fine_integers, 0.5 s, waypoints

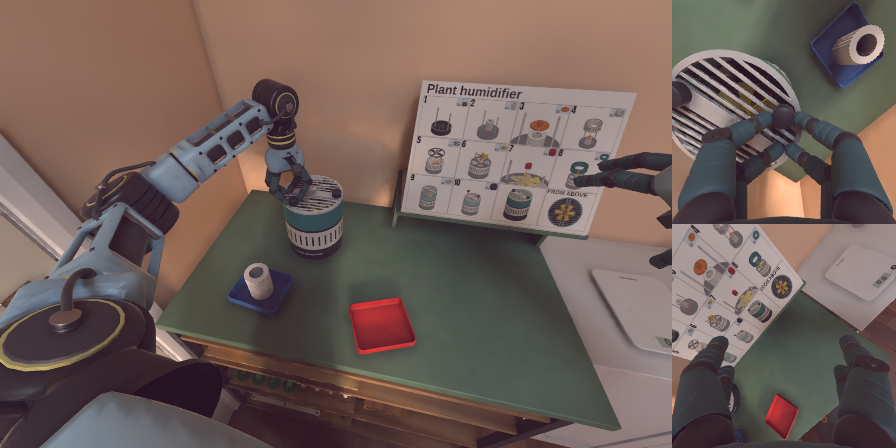R 555 -149 1185, 63 11 -77, -36 -84 -41, 112, tips 19 -66 131, 19 66 131, -19 66 131, -19 -66 131. L 507 421 1014, 0 0 -100, -86 51 0, 19, tips 19 17 131, 19 -19 131, -19 -8 127, -19 9 127. Base. Head 32 44. Camera 123 45 1415, 61 38 -69, 53 -85 0
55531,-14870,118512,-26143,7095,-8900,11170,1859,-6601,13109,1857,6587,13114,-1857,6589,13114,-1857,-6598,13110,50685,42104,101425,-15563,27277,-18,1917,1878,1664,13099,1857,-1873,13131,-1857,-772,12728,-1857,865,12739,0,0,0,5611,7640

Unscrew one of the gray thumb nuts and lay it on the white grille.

55551,-14852,118513,-26132,7100,-8893,11170,1857,-6583,13116,1857,6567,13123,-1857,6567,13123,-1857,-6567,13123,50722,42116,101364,-15569,27281,-14,3414,1897,2550,13030,1857,-2647,13051,-1857,-1928,12929,-1857,2024,12940,-1,-4,-1,5589,7647
